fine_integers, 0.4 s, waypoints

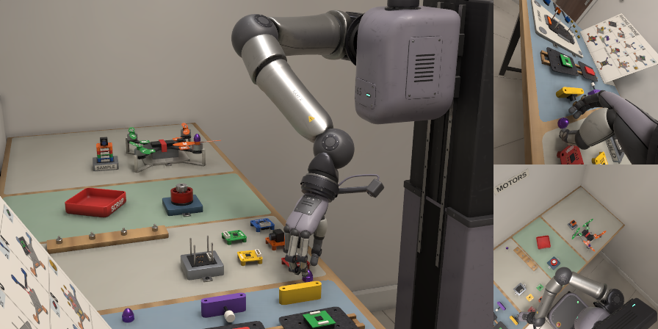R 340 242 28, 0 0 -100, 81 59 0, 28, tips 12 19 104, 20 60 105, 5 60 105, -9 34 55. Base. Camera 725 1150 523, -28 -91 -31, -95 30 -1
33984,24153,2834,14305,27969,17,2849,1217,1874,10402,2007,5962,10497,541,6005,10518,-874,3398,5542,0,0,0

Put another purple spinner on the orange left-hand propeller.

34059,24129,1232,14295,27952,-102,2837,1261,1890,10375,2004,5958,10495,499,5942,10558,-873,3398,5552,-8,28,1
